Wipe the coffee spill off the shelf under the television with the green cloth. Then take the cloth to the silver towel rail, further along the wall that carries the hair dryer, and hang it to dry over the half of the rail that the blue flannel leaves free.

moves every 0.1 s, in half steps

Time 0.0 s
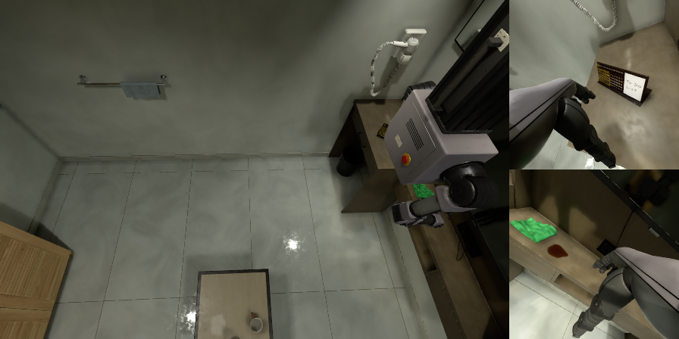C559 R764862384500600500600500503096t515488623i526605624m505606625r484606622l460602603e675770356 L775841503510600499561493421096t515512623i526395624m505394625r484394622l460398603e712764460

hold
R499504487497500501500t500503501i500497501m500496500r500496500l501497501 L501498498498504499500
R496508466492502497500t500507501i499493501m500493500r501493500l501495503 L505496496497510498500
R494514436486504496500t500510501i499490501m500490500r501491500l501493503 L509494494495518497500
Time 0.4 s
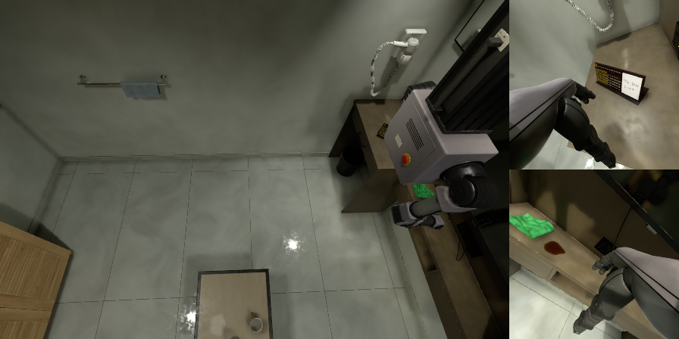C559 R764863379501600497600499503091t515493624i525599626m505601625r484600622l461598605e675770355 L775840503511599497558491419096t515512623i526395624m505394625r484394622l460398603e711764460

R491520412482506495500t500506500i499490500m500490500r501490500l501495503 L510490492492526494500
R494520397478506493500t500505500i500497500m500495500r500495500l501495502 L511486491492532494500
R494516393476504489500t500501500i500501500m500499500r500496500 L509482489492534494500
R497508390474504488500t500510501i500497500m500498500 L511480488493534493500
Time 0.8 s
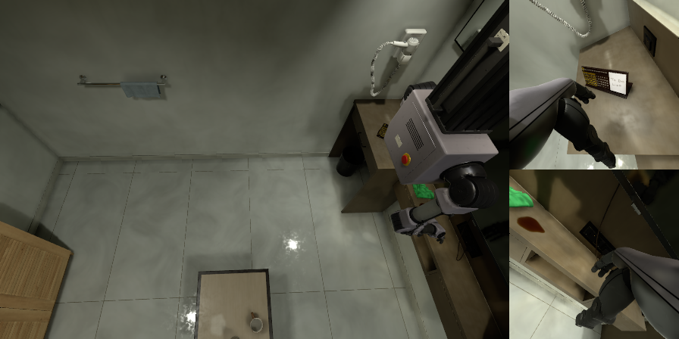C559 R763866358507598481600493500080t515499624i525594626m505594625r485593622l462592608e673771346 L778837501513599489537485409096t515512623i526395624m505394625r484394622l460398603e705767460

R499504386476502486500t500502500i500499500r500499500 L511478488493536493500
R503496387477502485500t500502500m500499500 L509476487494536494500
R503492387475500483500t500509500i500496500m500497500 L507472486497536493500
R504484390476498482500t500499500i500499500m500499500 L504472486498536492500
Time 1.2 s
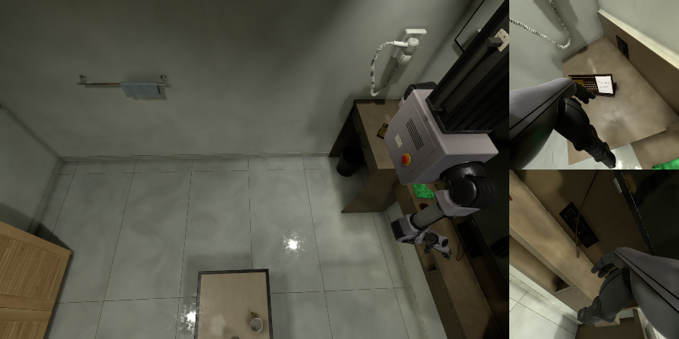C559 R763865334517592465598482501068t515508625i524590626m505591625r485592622l462592608e670771337 L779832497513597482512481403096t515512623i526395624m505394625r484394622l460398603e698769461

R507478389476494482500 L503470485498536492500
R510470391479492481500m500501500 L503468485500534493500
R512466395479488481500 L503466485502534494500
R513460405481482482500 L499464483503536492500
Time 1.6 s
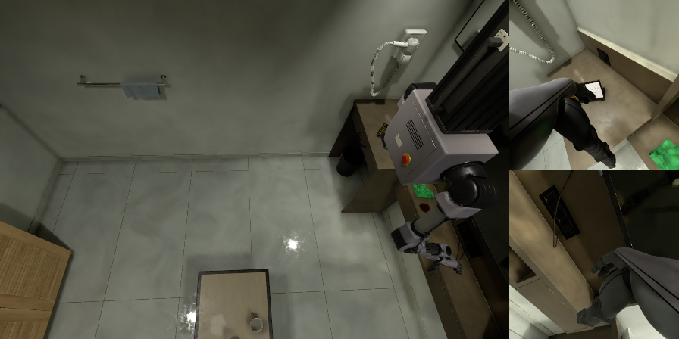C559 R766859311532583454595470512074t515502625i525592626m505591625r485592622l462592608e667769326 L780825494513597479486481403096t515512623i526395624m505394625r484394622l460398603e691770461

R514460425484474487500 L497464483504536491500
R513460444489468491500 L497460483506534492500
R513462463493466496500 L497460483506534492500
R516460484497462498500 L497456483508534491500
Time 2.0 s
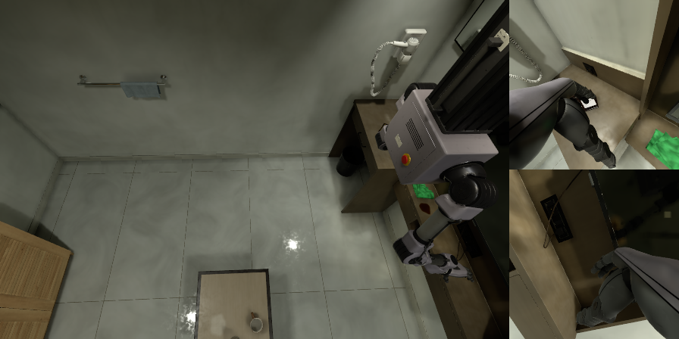C559 R769850301546578458588467535074t515502625i525592626m505592625r485592622l462592608e665766314 L779816491514597480461487409096t515512623i526395624m505394625r484394622l460398603e683771461

R516460498498462496500 L492456483508534491500
R515462510501462496500 L489456483508532491500
R519460522502462497500 L490452486511534491500
R519458529505462496500 L489450483511532491500
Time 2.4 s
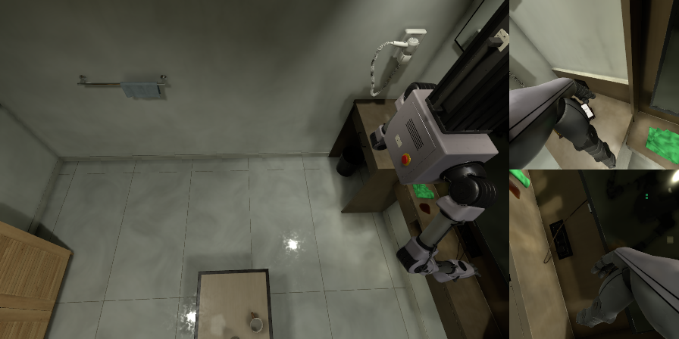C559 R773842304558577473574465557074t515502625i525592626m505592625r485592622l462592608e664762305 L777807488516597484440496420096t515512623i526395624m505394625r484394622l460398603e676771461

R520458535505464496500 L489450483512532489500
R521460526503468499500 L487448484514532490500
R523468506497472508500 L486446486517530489500
R527470477492480516500 L485446483517530489500
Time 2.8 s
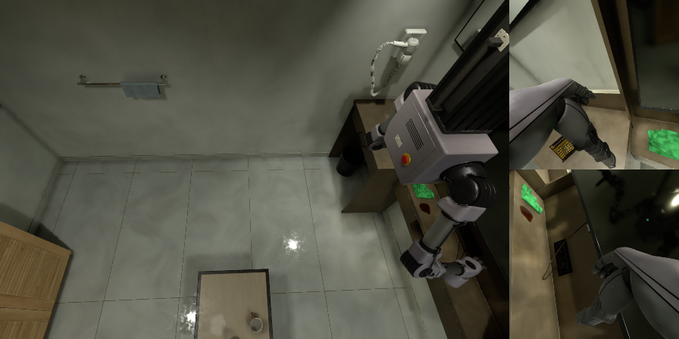C559 R777835308560579486560466572074t515502625i525592626m505592625r485592622l462592608e666760301 L775796485520597491424510435096t515512623i526395624m505394625r484394622l460398603e669771460

R530468451484492521500 L482448483514528490500
R532466444482500524500 L483448486514526490500
R536460457482502524500 L483448489517524489500
R534458470483502525500 L484452487517522489500
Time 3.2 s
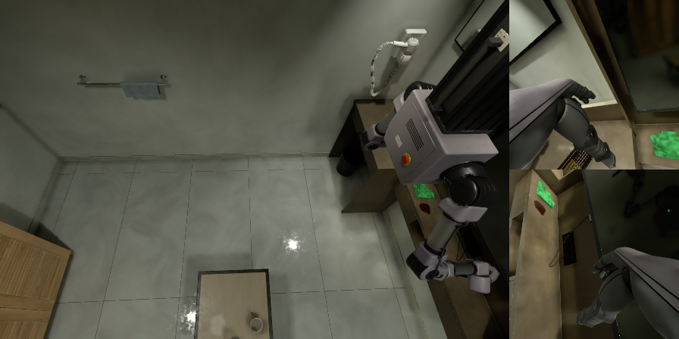C559 R784828298547585477563486576074t515502625i525592626m505592625r485592622l462592608e671760299 L771785482526596498415522452096t515512623i526395624m505394625r484394622l460398603e662770460

R524466485486500522500 L488462489513518492500
R513480494492500516500 L492476494508512496500
R506492499 L497488498
R503498499499500502500
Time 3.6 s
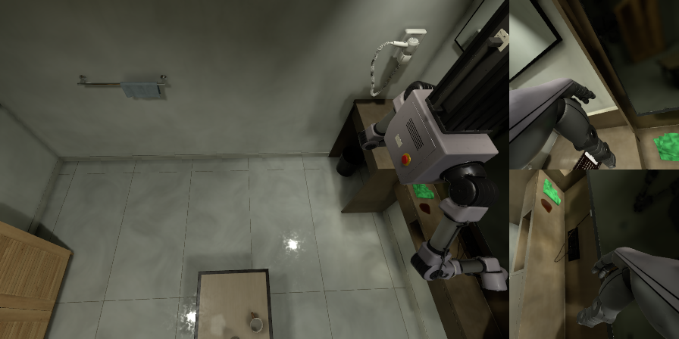C559 R786824297538588473564495577074t515502625i525592626m505592625r485592622l462592608e676761299 L770781481529596501412527460096t515512623i526395624m505394625r484394622l460398603e659770460

hold
R500500500
R499502502 L500502500
R500508500e500508500 L500508500e499508502
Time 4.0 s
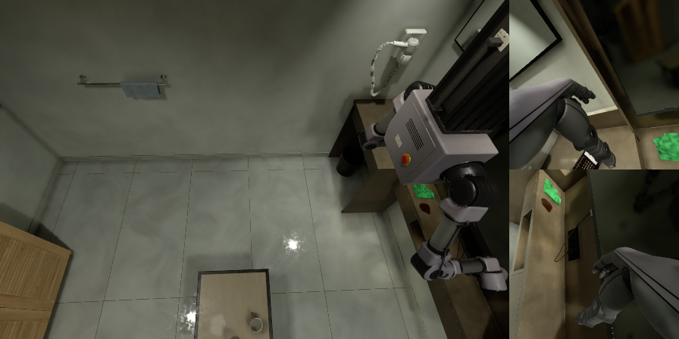C559 R786824297539588473564496577074t515502625i525592626m505592625r485592622l462592608e676761299 L770781481529596500412527460096t515512623i526395624m505394625r484394622l460398603e659770460

R500520500e500520500 L500520500e499520502
R500530500e501532498 L500532500e499532502
R500540500e500540500 L500542500e497540501
R500550500e502546504 L500550500e496542499
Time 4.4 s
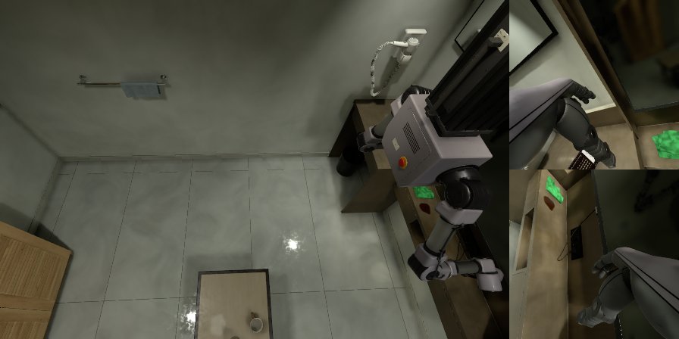C559 R786831297539588473564496577074t515502625i525592626m505592625r485592622l462592608e676766299 L770788481529596500412527460096t515512623i526395624m505394625r484394622l460398603e659775460

R500554500e504546505 L500552500e496542499
R500550500e502544504 L500548500e496542499
R500542500e500542500 L500542500e497540501
R500538500e498542499 L500540500e499542502
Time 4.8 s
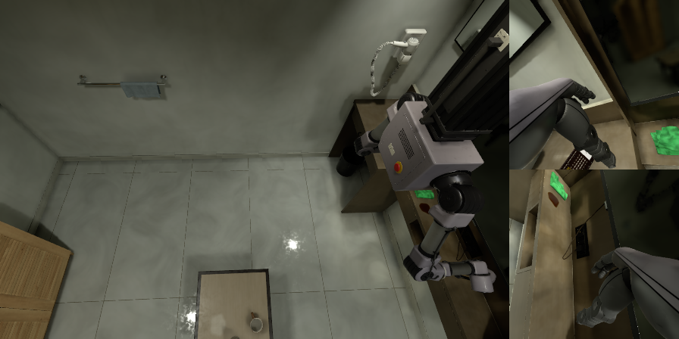C559 R786841297539588473564496577074t515502625i525592626m505592625r485592622l462592608e677776300 L770798481529596500413527460096t515512623i526395624m505394625r484394622l460398603e659784460

R500540500e498542499 L500542500e500544500
R500544500e500544500 L500544500e498544499
R500544500e500544500 L500542500e498544499
R500542500e500542500 L500542500e499542502
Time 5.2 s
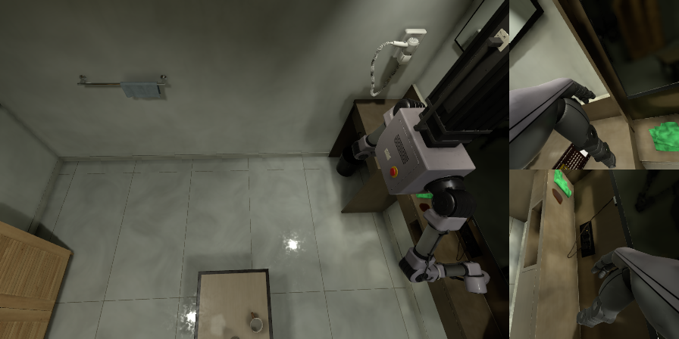C559 R786850297539588473564496577074t515502625i525592626m505592625r485592622l462592608e677784300 L770807481529596500413527460096t515512623i526395624m505394625r484394622l460398603e659793459

R500540500e499542497 L500542500e499542502
R500542500e500542500 L500542500e500542500
R500544500e500542500 L500542500e498542499
R500542500e500542500 L500540500e500542500
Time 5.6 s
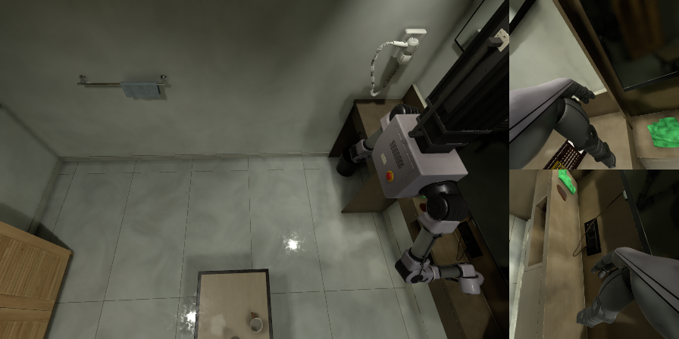C559 R786859297539588473564496577074t515502625i525592626m505592625r485592622l462592608e677793300 L770815481529596500413527460096t515512623i526395624m505394625r484394622l460398603e659801460

R500540500e498542499 L500542500e500542500
R498542499e498542499 L500542500e500544500
R498542499e499542497 L500542500e500544500
R500542500e501544498 L500542500e500544500
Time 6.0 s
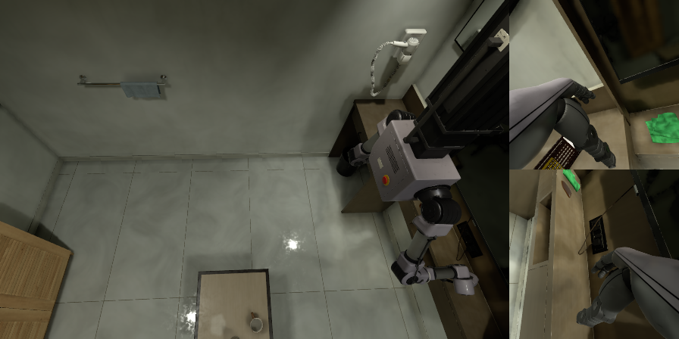C559 R786867296539588473564496577074t515502625i525592626m505592625r485592622l462592608e677802300 L770824481529596500413527460096t515512623i526395624m505394625r484394622l460398603e659810460

R502540501e500544500 L500542500e500544500
R500534500e499542497 L500536500e502544501
R500524500e497532493 L500524500e503536502
Re498518496 Le502520501
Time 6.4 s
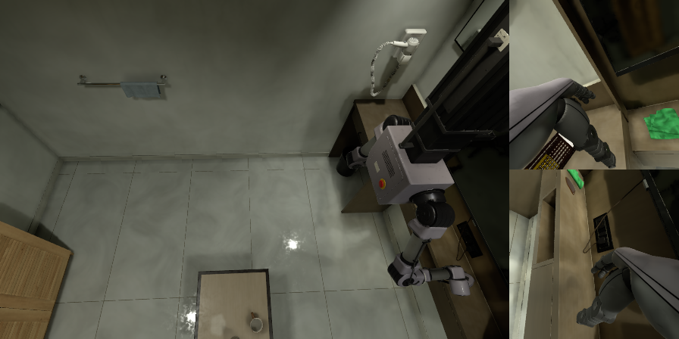C559 R786874296539588473564496577074t515502625i525592626m505592625r485592622l462592608e676810299 L770831481529596500412527460096t515512623i526395624m505394625r484394622l460398603e659819460

R500504500
hold
hold
hold
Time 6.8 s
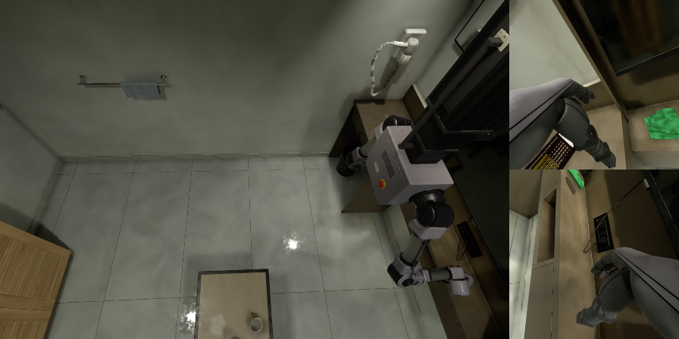C559 R786874296539588473564496577074t515502625i525592626m505592625r485592622l462592608e676811299 L770830481529596500412527460096t515512623i526395624m505394625r484394622l460398603e659819460

L500502500
B500504502
B500512507
B500524514
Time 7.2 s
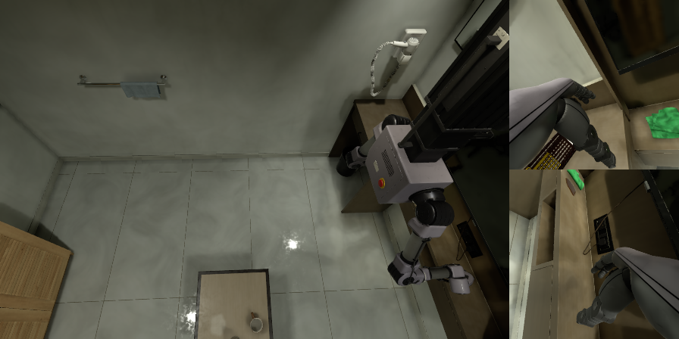C559 R787874300539588473563496578074t515502625i525592626m505592625r485592622l462592608e677811301 L769831484529596501413527458096t515512623i526395624m505394625r484394622l460398603e659819461

B500536521
B501547528
B502554533
B503561537
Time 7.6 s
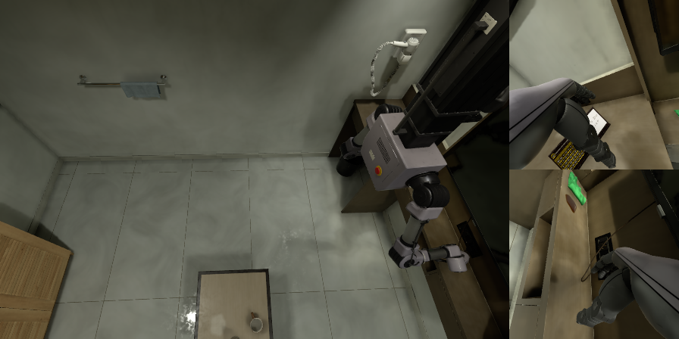C559 R794874330541588477556496583074t515502625i525592626m505592625r485592622l462592608e683811319 L761831512529596503417527452096t515512623i526395624m505394625r484394622l460398603e653819478

B504567540
B504571542
R499502504 B504570542
B504570542
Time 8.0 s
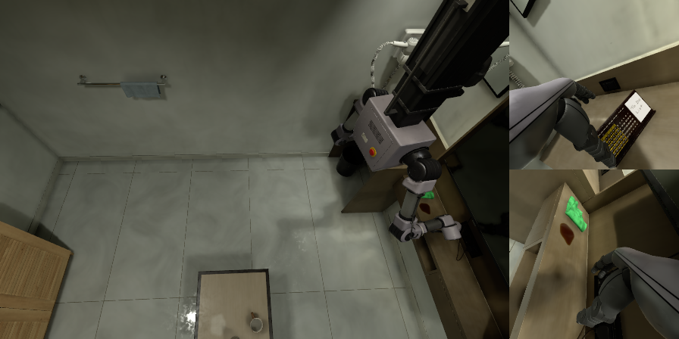C559 R801874375544588482546496589074t515502625i525592626m505592625r485592622l462592608e692811350 L746831551528596506423527442096t515512623i526395624m505394625r484394622l460398603e644819504

B504565539
B504560536
B504553532
B503545527
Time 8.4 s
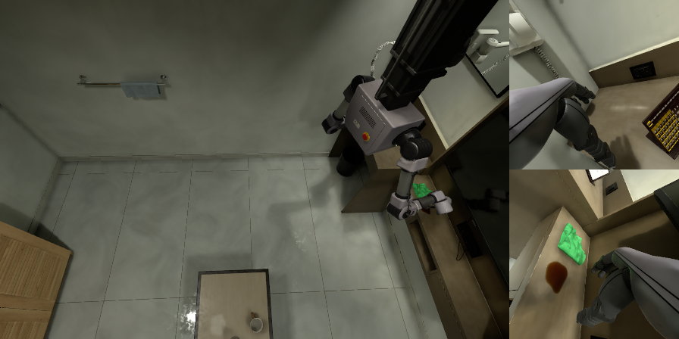C559 R802874413545588486537496593074t515502625i525592626m505592625r485592622l462592608e697811378 L730830583527596509429527435096t515512623i526395624m505394625r484394622l460398603e632819526

B502534520
B502524514
B501511507
hold
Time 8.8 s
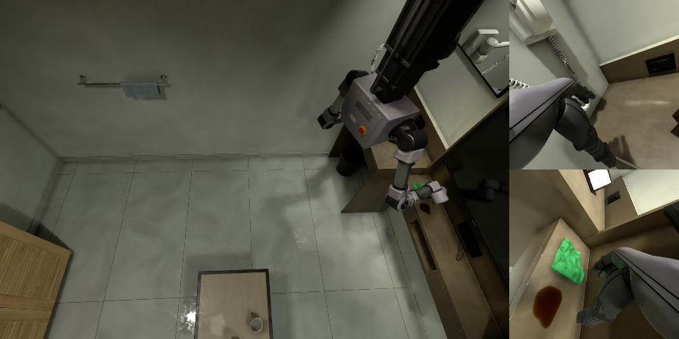C559 R802874426546588488534496594074t515502625i525592626m505592625r485592622l462592608e698811390 L724830593527596510432527432096t515512623i526395624m505394625r484394622l460398603e627819535

hold
hold
hold
hold
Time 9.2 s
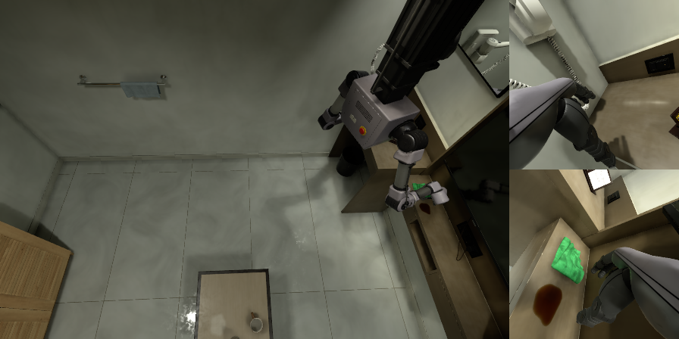C559 R802874425546588488534496594074t515502625i525592626m505592625r485592622l462592608e698811390 L724831593527596510432527432096t515512623i526395624m505394625r484394622l460398603e627819535

hold
R511508512
R524520525
R538530540
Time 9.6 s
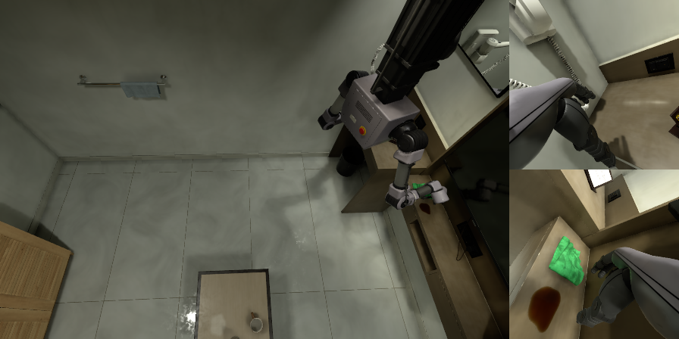C559 R805877428546588488534495594074t515502625i525592626m505592625r485592622l462592608e700812394 L724831593527596510432527432096t515512623i526395624m505394625r484394622l460398603e627819535

R546536547
R548538551
R545538552
R537530542
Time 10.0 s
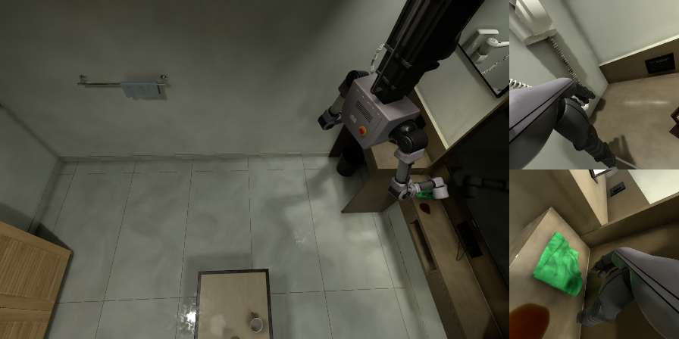C559 R815884438546588488534495594074t515502625i525592626m505592625r485592622l462592608e710816409 L724831593527596510432527432096t515512623i526395624m505394625r484394622l460398603e627819535

R526520529
R514512514
hold
R500500500
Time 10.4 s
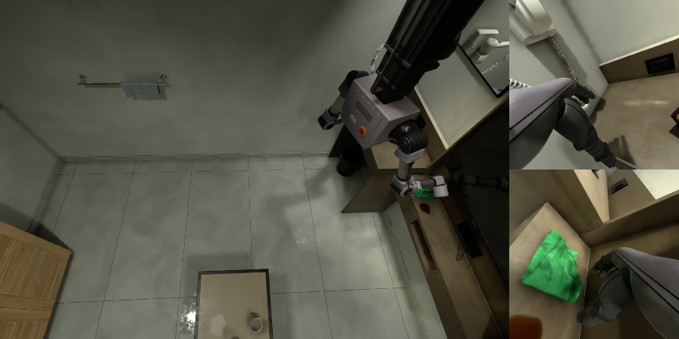C559 R817886441546588488534496594074t515502625i525592626m505592625r485592622l462592608e714816415 L724831593527596510432527432096t515512623i526395624m505394625r484394622l460398603e627819535

hold
R500502500m500498500r500498500l501493502
R503514502t500504500i500497500m500495500r500495500l502490502
R506526506499500497500m500495500
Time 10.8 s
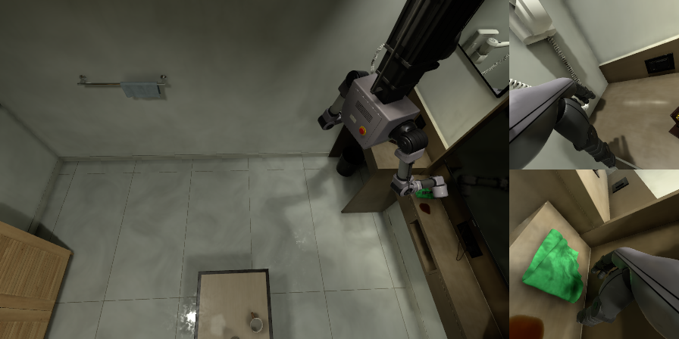C559 R818888441546588488534496594070t515504625i524590626m505588625r485589622l464584610e715816415 L724831593527596510432527432096t515512623i526395624m505394625r484394622l460398603e627819535

R506534509i500497500m500495500r500495500l501495500
R506536509499500497500t500503500i500497500m500495500r500495500l501497500
R507534507498500496500t500503500i500497500m500495500r500495500l501497500
R508530506t500503500i500497500m500495500r500495500l501496500
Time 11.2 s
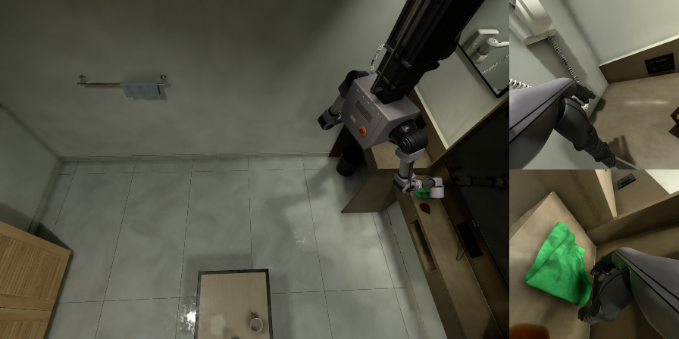C559 R819895443548587487534496594061t515508625i524586626m505582625r486583622l465579610e719815419 L724831593527596510432527432096t515512623i526395624m505394625r484394622l460398603e627819535

R504518505t500504500i500497500m500495500r500495500
Rt500504500i500496500m500495500r500495500l501497500
Rt500504500i500496500m500495500r500495500l501496500
R498500499t500504500i500496500m500495500r500495500
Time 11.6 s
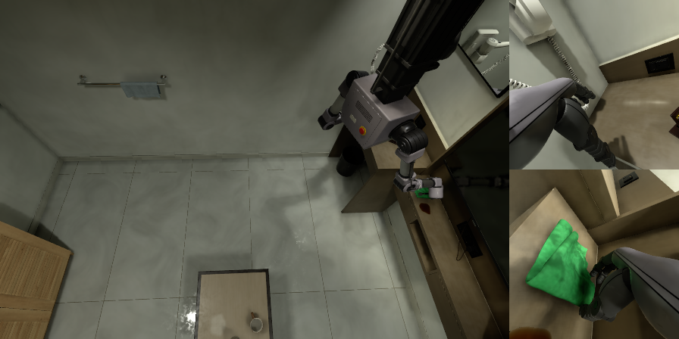C559 R820897443548587487534496594051t515512625i524582626m505575625r487576622l466574610e720815421 L724831593527596510432527432096t515512623i526395624m505394625r484394622l460398603e627819535

Rt500504500i500496500m500495500r500495500l501496500
Rt500505500i500495500m500495500r500495500l501496500
Rt500505500i499495500m500495500r500495500l501496500
Rt500505500i499494500m500495500r500495500l501495500
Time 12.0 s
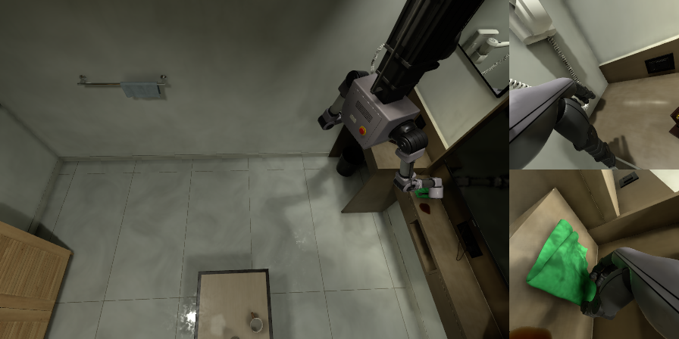C559 R820897443548587487534496594039t515518625i523576626m505569625r487570622l467569610e720815421 L724831593527596510432527432096t515512623i526395624m505394625r484394622l460398603e627819535

Rt500505500i499494500m500495500r500495500l501495500
Rt500505500i499494500m500495500r500495500l501494500
Rt500506500i499493500m500495500r500495500l501494500
Rt500506500i499493500m500495500r500495500l501494500
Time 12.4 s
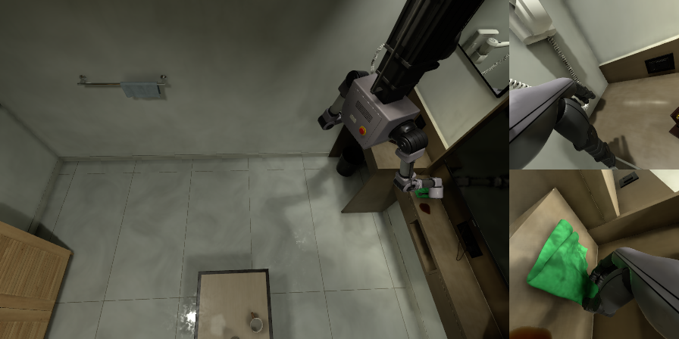C559 R820897443548587487534496594025t515524625i522567626m505563625r488563622l469562610e720815421 L724831593527596510432527432096t515512623i526395624m505394625r484394622l460398603e627819535

Rt500506500i499493500m500495500r500495500l501494500
Rt500506500i499493500m500495500r500495500l501494500
Rt500506500i499493500m500495500r500495500l501493500
Rt499506500i499493500m500495500r500495500l501493499
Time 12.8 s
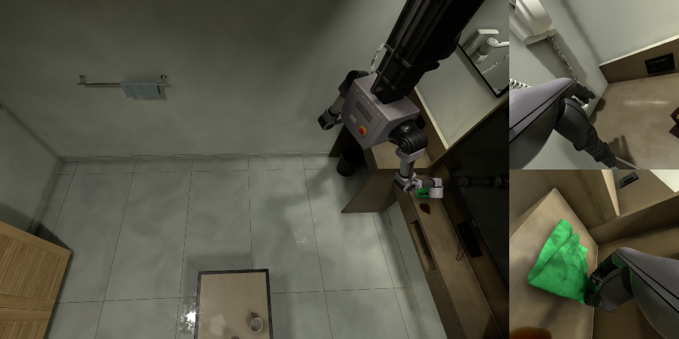C559 R820897443548587487534496594010t515532625i521558626m505556626r488557622l471553610e720815421 L724831593527596510432527432096t515512623i526395624m505394625r484394622l460398603e627819535

Rt499506499i499492499m500494499r500494500l501494499
Rt500507500i499492499m500494500r501494500
Rt500506500i499493499m500495500r501494500
Rt500506500i499493499m500495500r500495500l500499500
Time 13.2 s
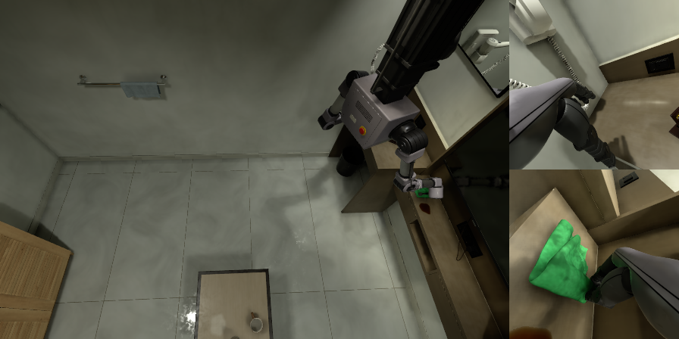C559 R820897443548587487534496594001t514535626i521553626m505550626r489550622l472549609e720815421 L724831593527596510432527432096t515512623i526395624m505394625r484394622l460398603e627819535

Rt500508499
Rt502520493i499489496m500495497
Rt505535484i498481492m500491494
Rt507544475i498474487m500487492
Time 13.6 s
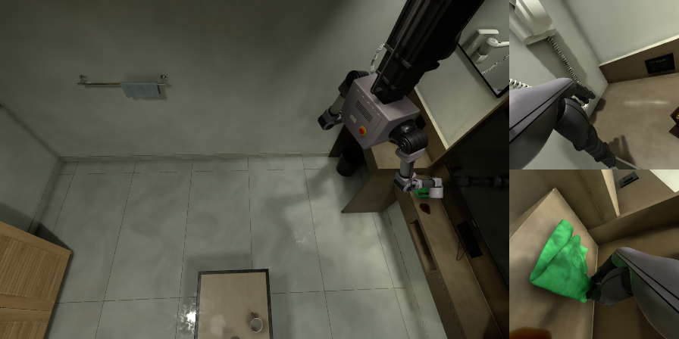C559 R820897443548587487534496594000t513539625i521552626m505549626r489547622l472548609e720815421 L724831593527596510432527432096t515512623i526395624m505394625r484394622l460398603e627819535

hold
Rm500488493
hold
hold
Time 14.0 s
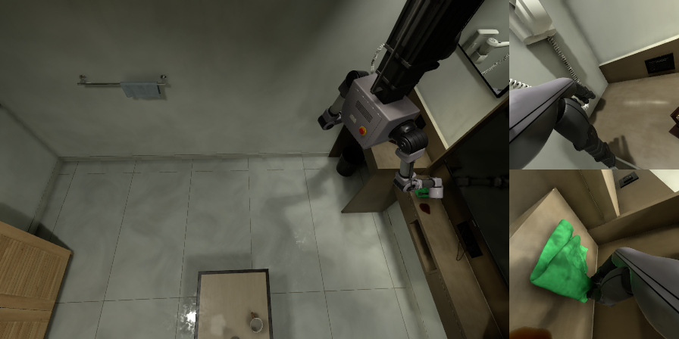C559 R819897443548587487534496594000t513539625i521552626m505549626r489547622l472548609e720815421 L724831593527596510432527432096t515512623i526395624m505394625r484394622l460398603e627819535

hold
hold
hold
R492502494504510501500
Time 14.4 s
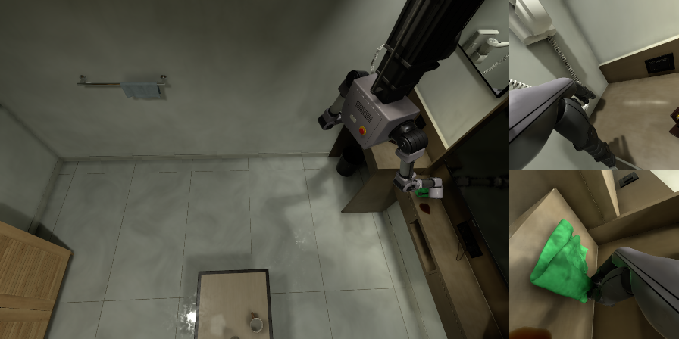C559 R820897443548587487534495594000t513540625i521552626m505549626r489547622l472548609e720815421 L724831593527596510432527432096t515512623i526395624m505394625r484394622l460398603e627819535

R482504491506520502500
R474508488508528503500
R472508488511532502500
R471508486511534502500
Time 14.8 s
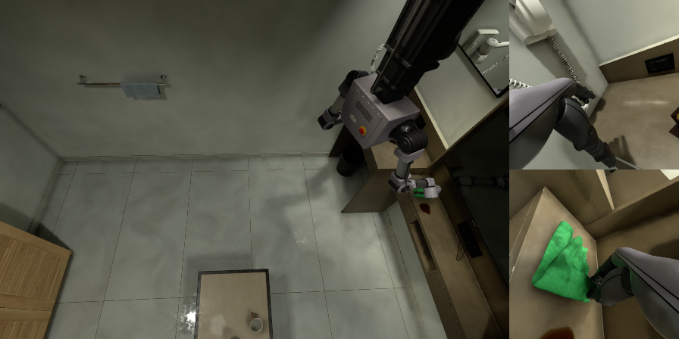C559 R814898441543589483553490584000t513540625i521552626m505549626r489547622l472548609e713817420 L724831593527596510432527432096t515512623i526395624m505394625r484394622l460398603e627819535

R469508485511534502500
R471508486511532502500
R472506484511534502500
R472508484511534502500t508541477
